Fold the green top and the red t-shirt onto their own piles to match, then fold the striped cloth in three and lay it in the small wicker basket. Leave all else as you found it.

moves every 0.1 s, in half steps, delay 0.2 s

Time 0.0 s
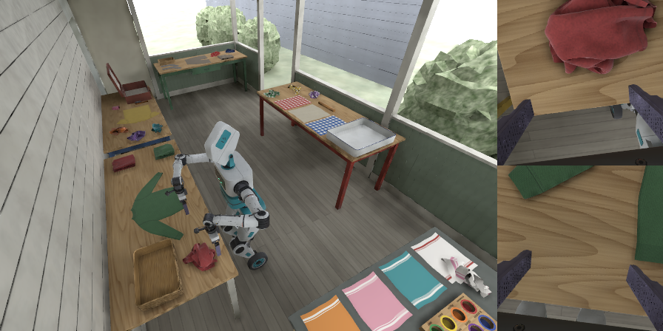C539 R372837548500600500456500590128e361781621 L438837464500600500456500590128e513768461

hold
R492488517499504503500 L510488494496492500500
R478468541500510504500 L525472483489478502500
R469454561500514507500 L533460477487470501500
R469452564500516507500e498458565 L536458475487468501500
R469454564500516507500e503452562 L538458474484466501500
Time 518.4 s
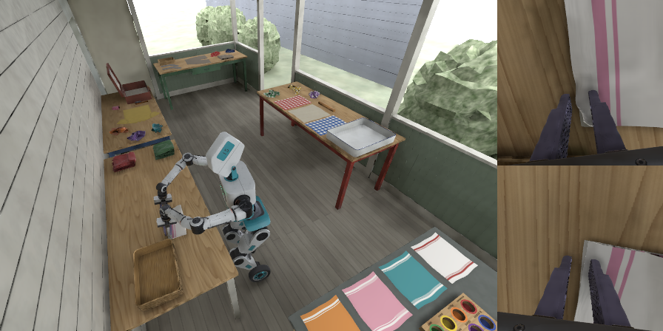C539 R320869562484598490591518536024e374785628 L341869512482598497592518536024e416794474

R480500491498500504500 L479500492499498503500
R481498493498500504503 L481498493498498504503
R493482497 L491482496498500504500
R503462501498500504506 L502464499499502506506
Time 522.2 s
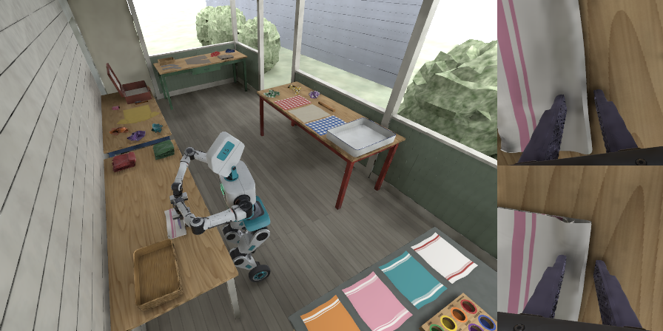C539 R353871567491600497593509537038e377779638 L366871529492600497593509537038e417793472

R493502497500500500489 L492502495500500500481
R493502497 L493502497
R494502499500500500490 L494500499500500500490
R494502499500500500490 L493502497498500501490
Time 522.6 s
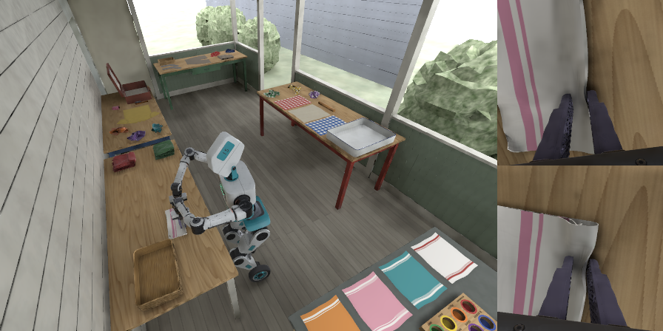C539 R352871567492600497593509537020e377779637 L365871529492600497593508537020e416793472

R494502499500500500497 L493504497500500500496
R494502499 L493502497500500500500
R493502497500500500495
R493502497 L495506496
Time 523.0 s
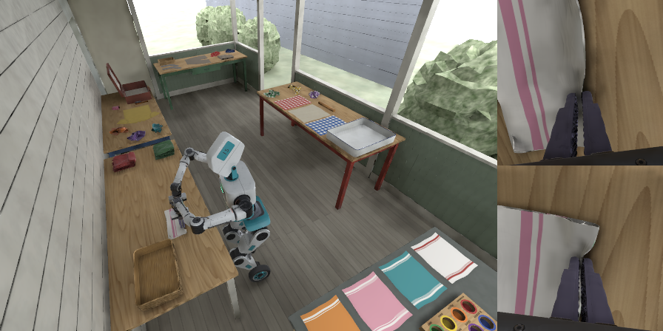C539 R351871567492600497593509537005e377779637 L364871529492600497593509536008e416793473

R494502499 L495506496
L496506498
hold
hold
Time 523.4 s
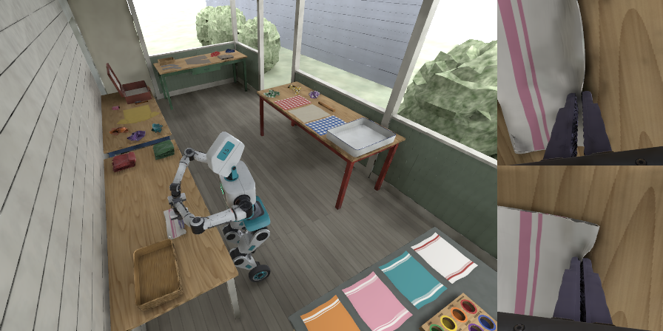C539 R350871566491600497593509537002e377780636 L363871528492600497593509536008e416793473

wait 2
R493482497499500503500 L495486496499500503500
R488462496497500507500 L490466495497500507500
R487452494497500507500 L490454495495500508495e501466502
R488452496497500507500 L489450497497500507500
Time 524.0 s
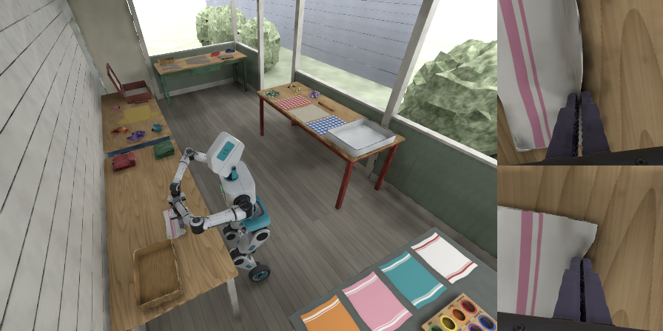C539 R349868566490599496592511537002e377779637 L362868528490599496593510536005e416792473

R484456493498500508500 L486454497497500507500
R484460493498500508500 L484460493498500508500
R481462493497500507500 L483462492498500508500
R481462493497500507500 L481462493497500507500
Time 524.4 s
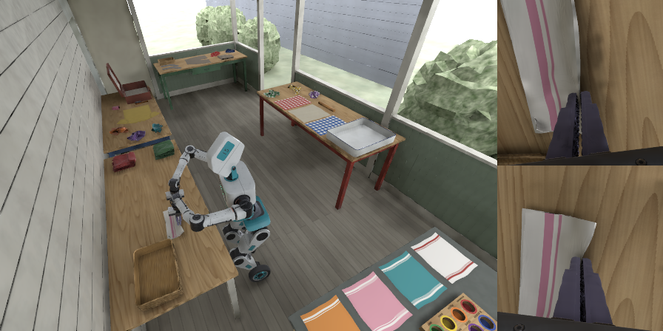C539 R346858565484599494592517536002e378775638 L360858527485599494592516536003e417786473

R479466492497500507500 L477464493495500508500
R475470490498500508500 L475470490496500509500
R474472488496500509500e503484493 L474472488498500508500
R472472489496500509500 L471472487498500508500
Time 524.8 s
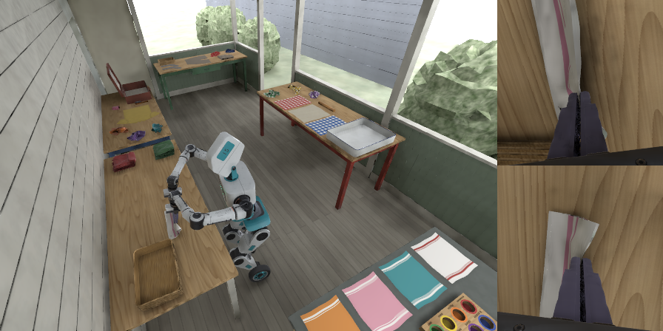C539 R341850563479597492591523536002e379771638 L355850525478597491591523535003e417781473

R471476487497500507500 L469476488495500508500
R468484487497500507500 L469484488495500508500
R466486486496500509500 L468486487496500509500
R469486488496500509500 L469486488498500508500
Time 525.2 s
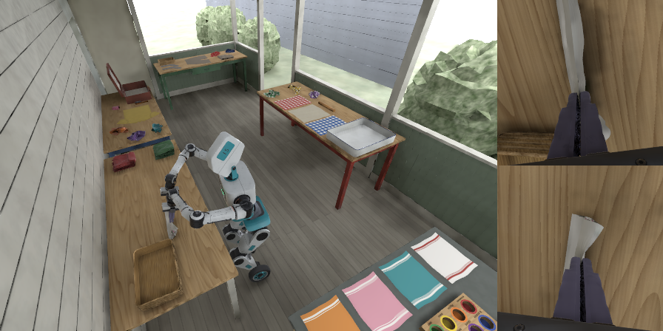C539 R336845560474596490589528535002e380769637 L349845523474596489589528535003e417780474

R481490493 L480490491
L493498497499500503500
hold
L500500500
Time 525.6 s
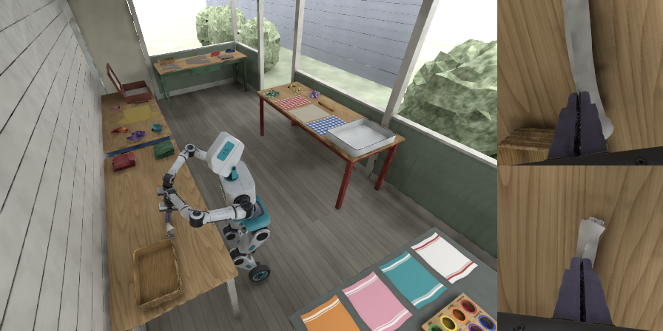C539 R330843558469594488588533535002e379769635 L344843520470595488588532535003e417779475

hold
hold
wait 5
R497480499499500503500 L497480499498500501500e503482505
R493460497 L497460499499500503500
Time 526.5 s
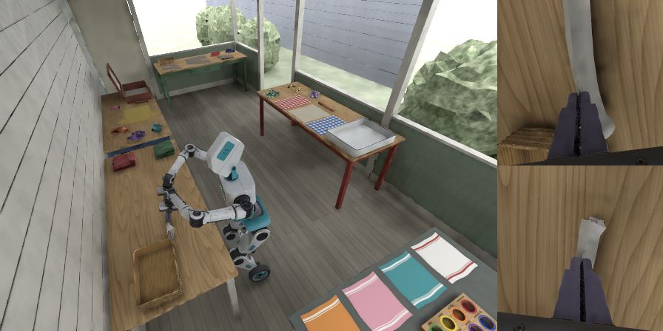C539 R330843558469594488588533535002e379769635 L344843520469594488588533535003e417779475

R493452497498500504500 L497450499498500504500
R493452497499500506500 L496452498498500504500
R493452497499500506500 L494454499498500504500
R493452497498498504500 L494452499499500506500
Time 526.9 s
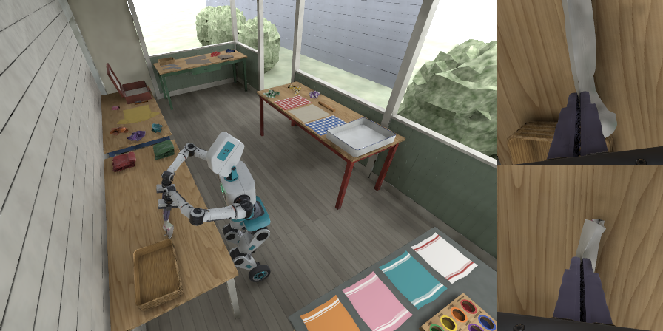C539 R329834558467593487587536534002e381766636 L343834520467594487587535534003e418774476

R493454497493498504500 L493454497498500508500
R492454498490498506500e510484517 L492454495498500508500
R491456496490496506500 L491454496499502510500
R491456496490496506500 L491454496499502510500
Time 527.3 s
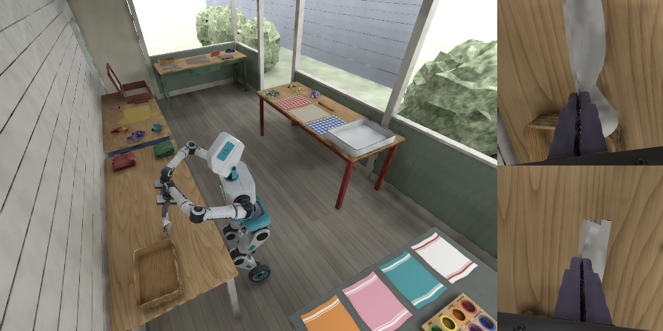C539 R328823557463591482585540534002e382763638 L342823520463592486585540534003e420769476

R491454496489496505500 L491456496499500510500
R493456497489496505500 L491458496499500510500
R494474499493498504500 L496472498
hold
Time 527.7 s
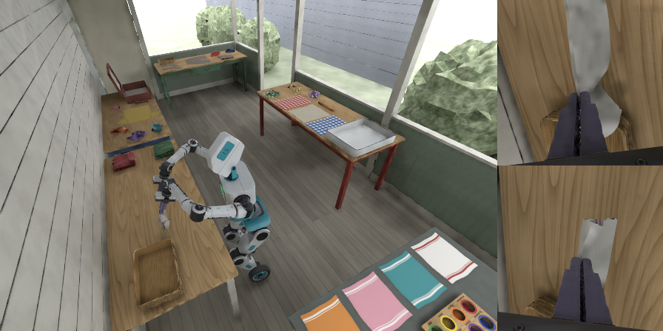C539 R326815556461589475583546533002e384762640 L340815519457589486583546533003e421766475

hold
R500500500
hold
hold
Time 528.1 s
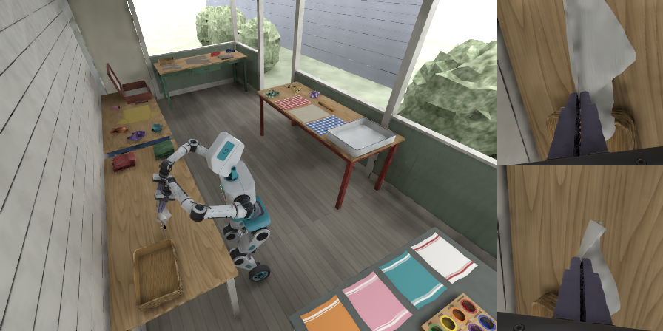C539 R325813556460588473582547533002e384762642 L340812519455588486582547533003e422765475

hold
hold
hold
hold
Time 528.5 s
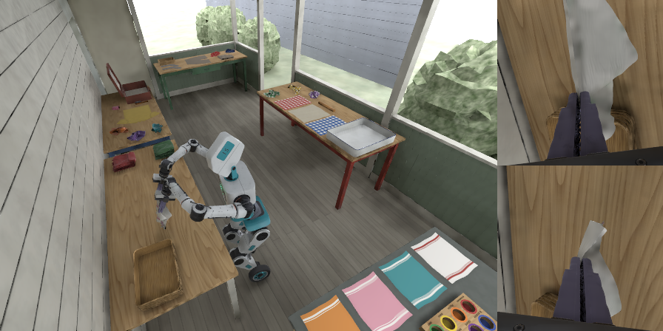C539 R325813556460588473582547533002e384762642 L340812519455588486582547533003e422765475

hold
hold
hold
hold
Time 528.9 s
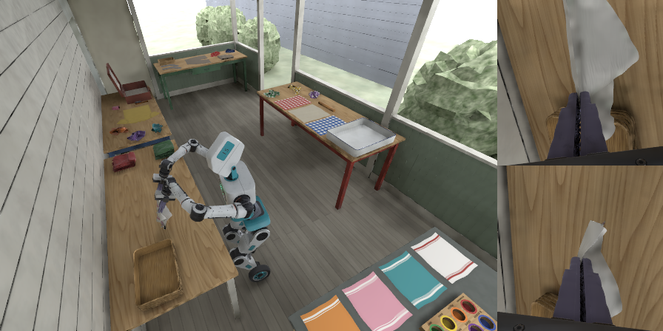C539 R325813556460588473582547533002e384762642 L340812519455588486582547533003e422765475

hold
hold
R525500510502500496500 L524500509502500496500e507490496
R550500521504500491500 L549500519504500491500e511488491
R561500526505500490500 L561500523505500490500e510490489
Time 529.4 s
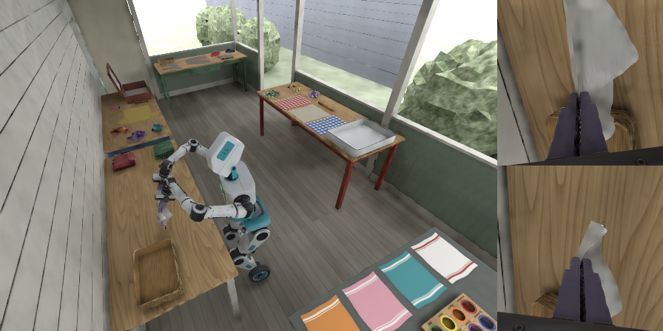C539 R326813556460588473582547533002e384762642 L340813519456588486582546533003e422765475

R560502524507500489500 L560502524504500488500
R557502524507502489500 L559502523504500488500
R558502525507502489500 L559502523504500488500
R560502524507500489500e514488515 L560502522505500490500
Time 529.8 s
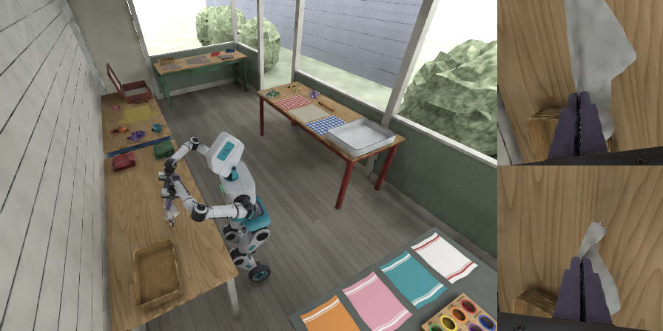C539 R339813562467592477585539534002e387761646 L353813524462592489586539534003e424763473

R560502524507500489500 L559502523505500490500
R560502524507500489500 L559500523506502487500
R558502525507500489500 L560502524506500487500e506494494
R557502524507502489500 L560502524504500488500e507492496
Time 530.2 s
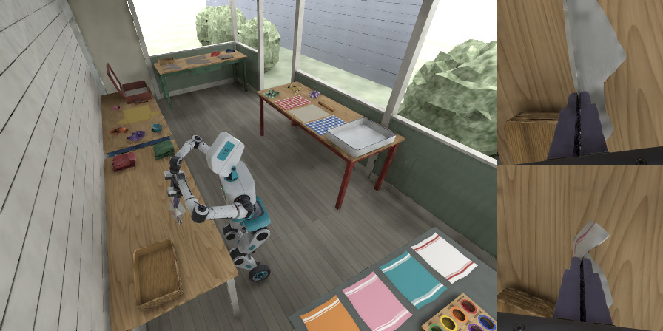C539 R352813567474595482588531536002e390759650 L366813529469595493588531535003e425762471

R557502524507502489500 L560500522504500488500e505494497
R558502525507500489500 L560502522504500488500e502498496
R551504522505500490500 L552506520504500488500e501500497
R520522509505500492500 L520522506
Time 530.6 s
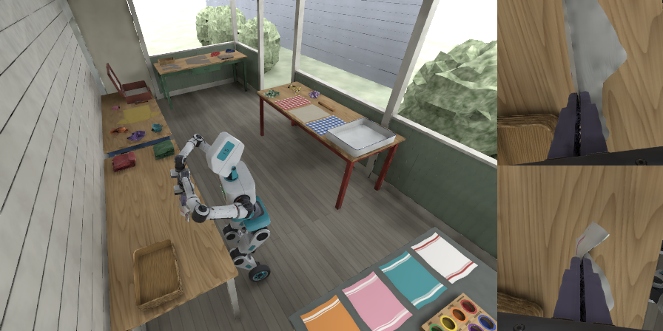C539 R366814573482598487591521536002e393758654 L381813534478598497591521536003e426761469

R482540494 L484540493
R463552485 L465552484
R463552485 L462552484
R463550485 L463550485
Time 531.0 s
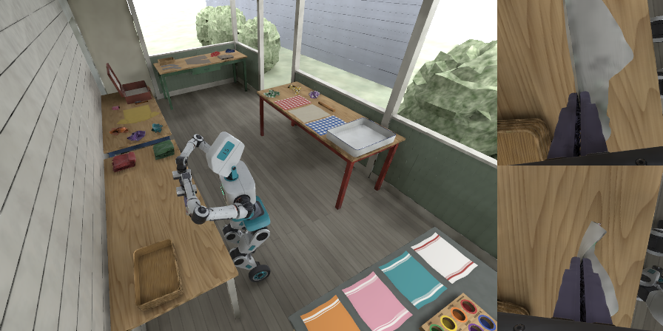C539 R366819573486598489591517537002e392759654 L381819535482598498591518536003e425763469

R461548486 L462548484
R457540484499500503500e486510481 L458540481
R455532483498500504500e487506480 L455530481499500503500
R454526482 L455526481
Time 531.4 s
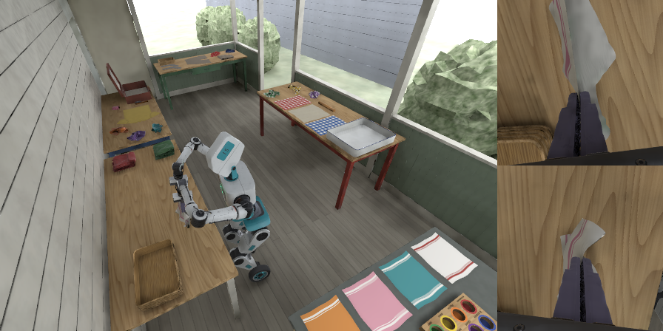C539 R359830570486598489591517537002e387764651 L373830532482598498592517536003e423770468

R452526483499500503500 L452526480498500504500
R451528481499500506500 L452528480498500504500
R454526482 L452526480499500506500e493512507
R454520482499500506500 L452520480499500506500e496508505
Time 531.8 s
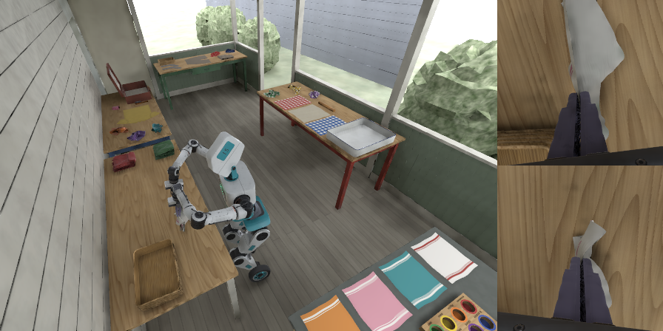C539 R347837565484598488591520537002e383767644 L362837527480598497591520536003e421776469

R454514482499500506500 L452512480499500506500e494508509
R454512482499500506500 L455510481498500504500e493508511
R457510484499500506500 L458510481498500504500
R473506491 L474508488
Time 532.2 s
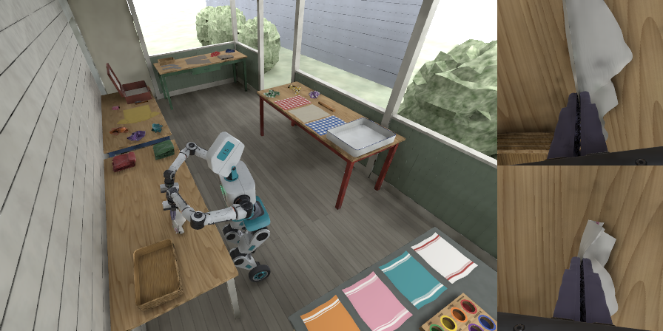C539 R339840562481597487590522536002e381768640 L353840524477597497591522536003e420777470

L491502496499500503500
hold
hold
hold
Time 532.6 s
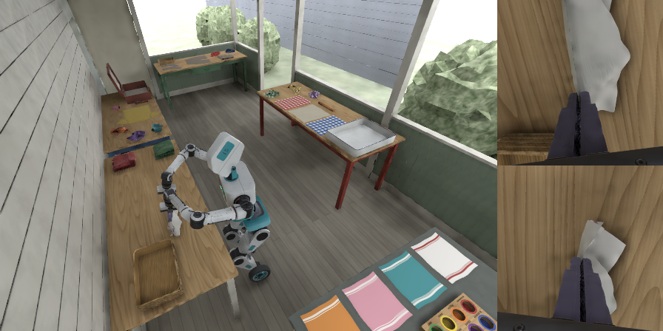C539 R334841560479597486590524536002e380770637 L349841522475597496590524536003e419778472

hold
hold
hold
hold
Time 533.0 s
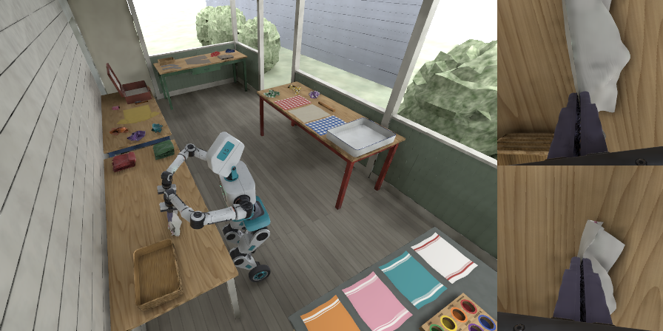C539 R334841560479597486590524536002e380770637 L349841522475597496590524536003e419778472

hold
hold
hold
hold
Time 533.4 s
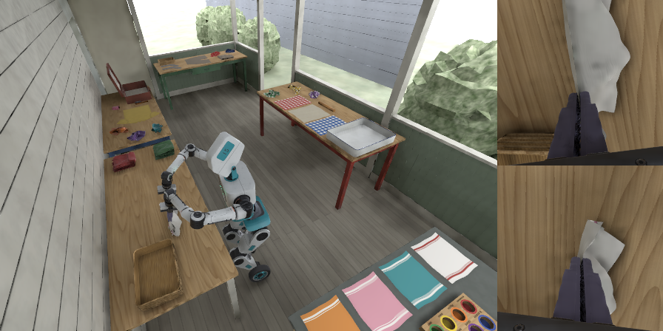C539 R334841560479597486590524536002e380770637 L349841522475597496590524536003e419778472

hold
hold
hold
hold
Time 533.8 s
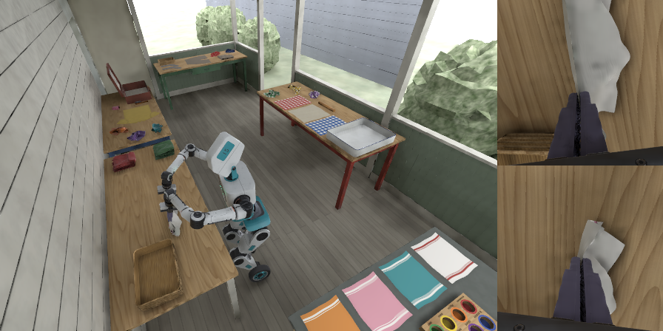C539 R334841560479597486590524536002e380770637 L349841522475597496590524536003e419778472

R509514504 L508514502
R519526507 L519528507
R526532512 L527532509
R529530513 L531528512
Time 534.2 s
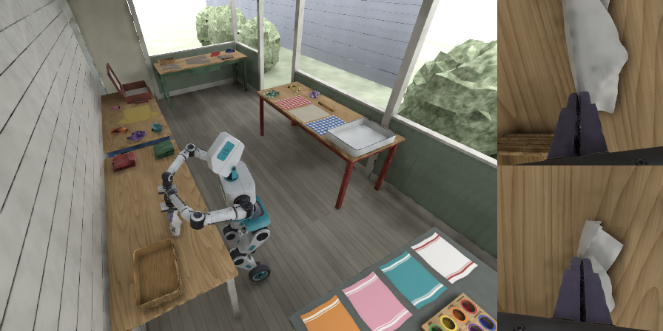C539 R336844561479597486590525536002e380771638 L351844523475597496590524536003e419780471

R532530513 L533530512
R532530513 L533530512
R530526514 L531528512
R530524514e505500516 L531524512
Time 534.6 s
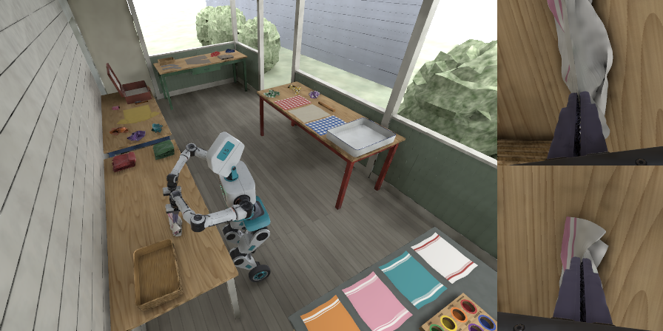C539 R343851563479597486590525536002e380773643 L357850525475597496590525536003e420782468

R529522513 L531522512
R531522512 L530522510
R529524513 L530524510
R530522514 L531522512e500502500
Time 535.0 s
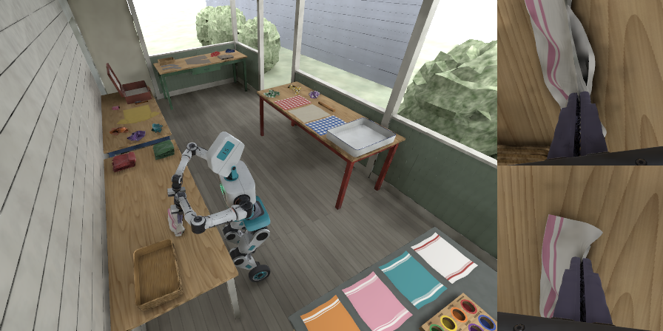C539 R348855566479597486590525536002e381773645 L363855528475597496590525536003e420783467

R530520514 L531522512
R529520513 L531518512
R531520512 L530518510
R531518512 L530518510
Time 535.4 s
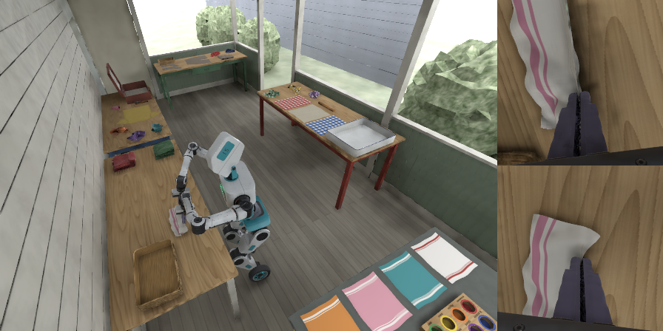C539 R355860568479597486590525536002e382775649 L370860530475597496590525536003e420784466

R529518513 L531520512
R527518514 L528518511
R517510508 L516510507
L507502503
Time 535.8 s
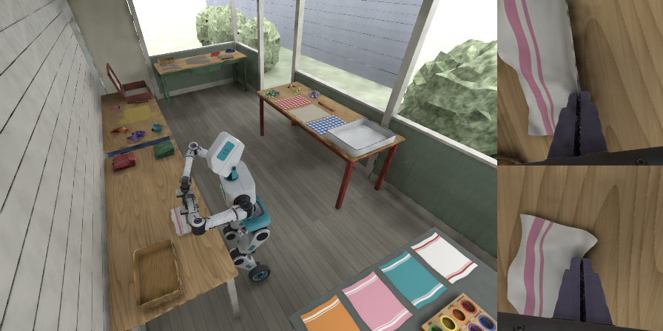C539 R362864571479597486590525536002e383777652 L377864533475597496590525536003e420786466

R500500500
hold
hold
R500500500499500498510 L500500500501500497510
R500500500501500497513 L499500498501500497512
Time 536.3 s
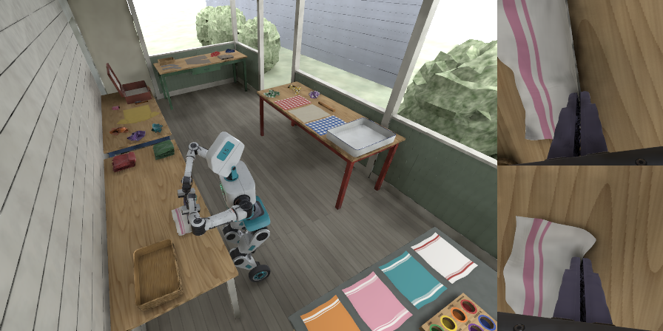C539 R363865571479597486590524536002e383777652 L378865533475597496590524536003e420787466

L499500498501500497500
R498500501502500496520 L500500500501500497519
L500500500501500497500
R500496500501500497500e500490493 L500496500501500497500
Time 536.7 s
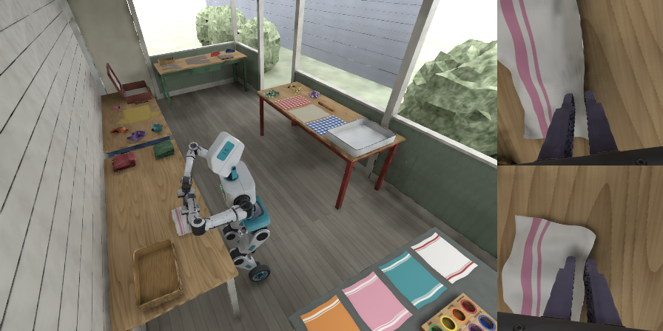C539 R363865572481597487590522536022e383777652 L378865533478597497591522536022e420787466

R502480499501500497500 L500480500502500496500
R502460499502500496504 L500462500502500496504
R500452500502500496500 L500452500502500496500e504472500
R494454499501500494500 L498454497502500496500
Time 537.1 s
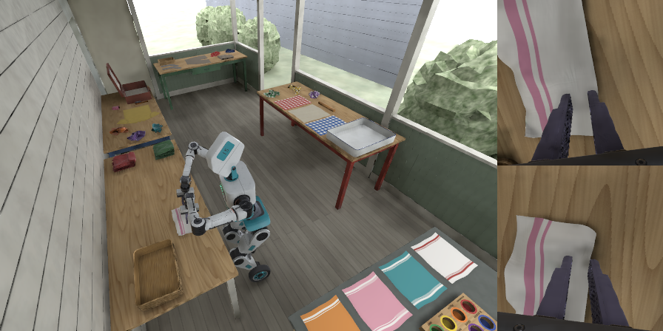C539 R363860572484598488591520536026e384774651 L378860533480598498591519536026e420785466

R471472499504500491500 L483472480504500495500
R447492497506500487503 L467492462505500492503
R434502496508500486500 L461502451506500491500
R432502497508500486500 L461502451507502493500
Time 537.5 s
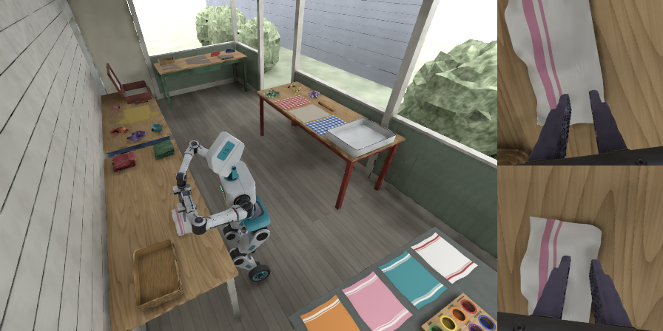C539 R359854572489599490592514537029e384772651 L375854530483599500592516537029e421782465

R434500496508500486500 L461500451506502494500
R432502497506500487503 L462500453506500494503
R431500498507500489500 L462500453506500494500
R435500498507500489500 L463500455506500494500
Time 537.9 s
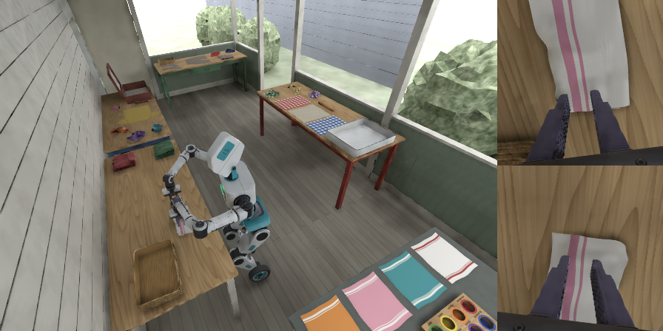C539 R344854571501600495593501537032e379775641 L367854520489599505593508536032e424785460

R461500498 L476500472
R486500499502502499500 L492500491
L500498500500500500500
hold
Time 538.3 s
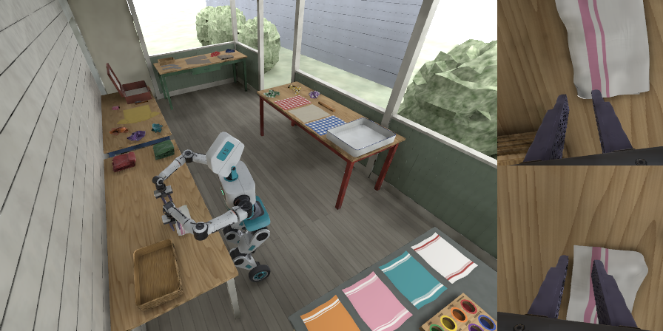C539 R334854570508600499592493537032e375778629 L360854512493599509593503537032e424788459

hold
hold
hold
R500516500 L501510502497500499500
R500530500503500501500 L499522503494500499500e493500511
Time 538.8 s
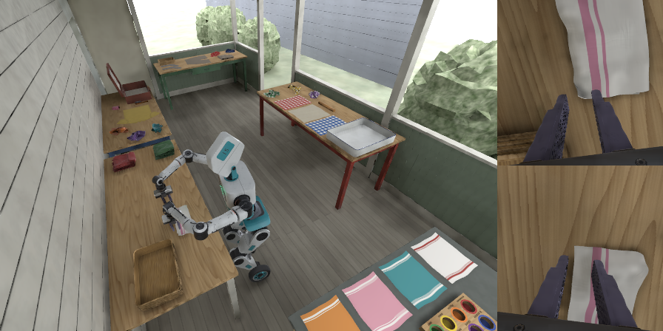C539 R334854570508600499593493537032e375778629 L360854512493599509593503537032e424788459

R501538502e498508492 L498526504e492502510
R500536500504498502500 L497524502496500498500
R500534500 L498526501496500498500
R500534500503500501500 L498526501
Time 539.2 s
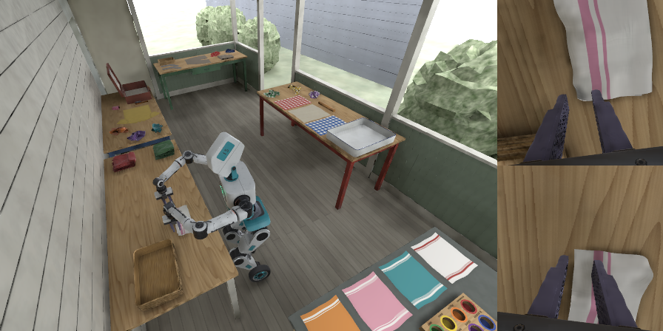C539 R334859570508600501593493537032e375780628 L360858513494600506593504536032e423788461

R500526500 L498522501497500499500
R499520498 L500518500
R500516500 L501514502
R500516500 L500514500
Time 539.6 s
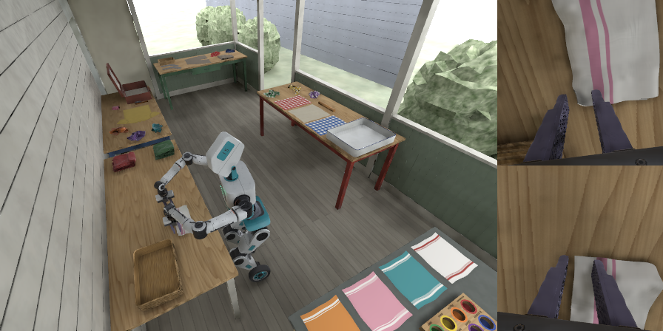C539 R334866570507600503593493537032e374782626 L360863513495600504593503536032e421791463

R500518500 L500514500
R500516500 L500514500
R500510500 L500510500
hold
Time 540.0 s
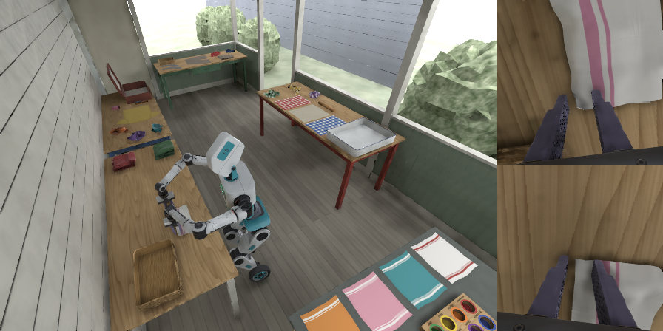C539 R334870570507600503593493537032e374784626 L360866513495600503593503536032e421792463

hold
L501502497
R500504500500500500495 L501504497500498500495
R501504502
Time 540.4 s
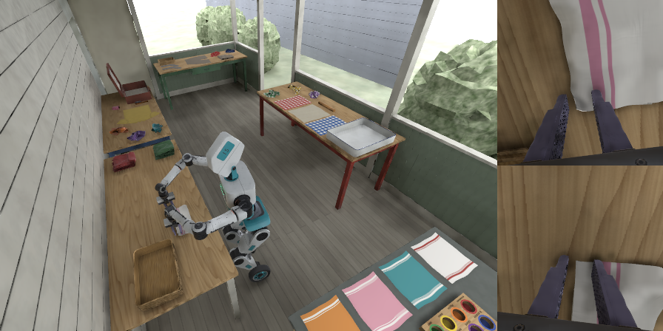C539 R334871570506600503593493537032e374785626 L360868513495600503593503536032e421793463

R504504502500500500490 L500502500500500500490
R507504503 L500500500
R507502503500500500490 L502500499500500500490
R507502503502500499490
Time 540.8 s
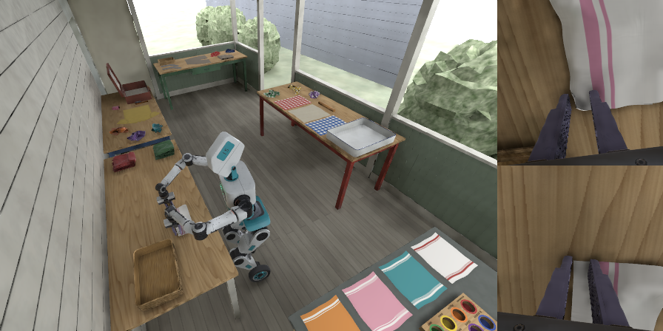C539 R334871570506600502593494537023e374784627 L360868512495600503593503537022e421793463

R506502501502500499497 L500500500500500500493
R506502501
R507502503499500498494 L501500502500500500497
R504502502500500500495
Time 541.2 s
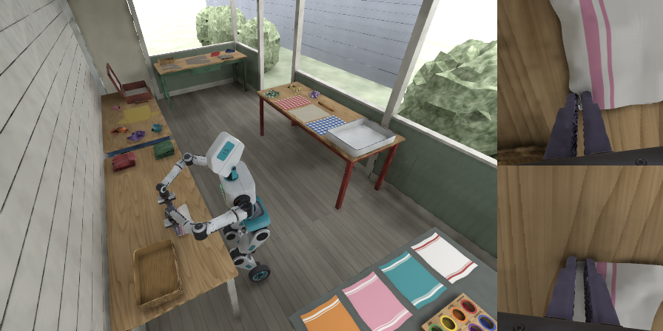C539 R335871571506600503593493537011e374784627 L360868512495600503593503537008e421793463

R504504502500500500495
R506504501
R507502503
hold
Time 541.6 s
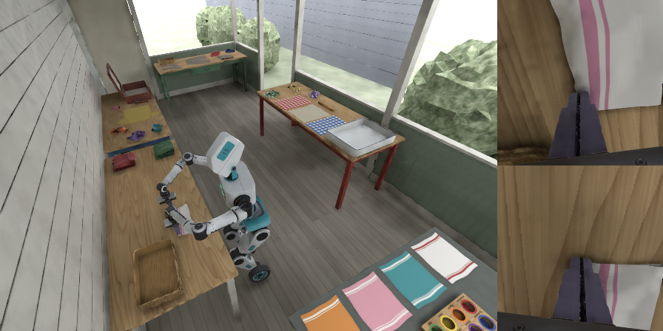C539 R336871571506600502593493537003e374784628 L360868513495600503593504537002e421793463

hold
hold
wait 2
R501488502498500501500 L503486501
R502472503496500505500 L503472501499500503500
